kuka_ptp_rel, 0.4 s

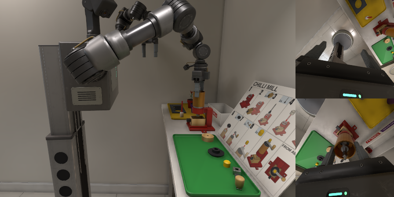R joints 121 -7 -123 76 -61 39 -148, 562 0 186, 0 0 -100, 61 79 0, 59. L joints 163 36 -114 128 -71 58 -149, 326 239 385, 0 0 -100, 52 -85 0, 110. Torso joints 739. Camera 240 -866 364, 6 97 -22, 100 -7 -1

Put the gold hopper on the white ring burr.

R: PTP_REL {A1 -2.95, A2 0.84, A3 5.07, A4 -2.02, A5 -6.79, A6 -3.16, A7 25.43}
R: GRIP(45.8)
L: PTP_REL {A1 -0.07, A2 -0.05, A3 -0.08, A4 -0.11, A5 -0.04, A6 -0.05, A7 -0.13}
